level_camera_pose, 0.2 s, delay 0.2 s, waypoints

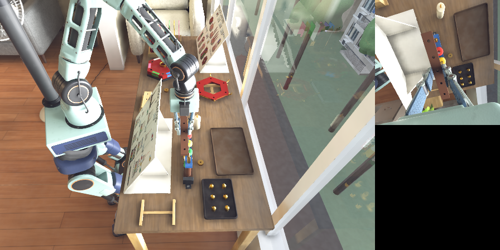R 1 691 579, 0 100 0, 100 0 3, 27. Base. Camera 921, 2 75 66, 100 -2 0
R500673395500600500600500503027 B500500500

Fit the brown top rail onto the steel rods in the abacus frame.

R505677395500600500600500502016
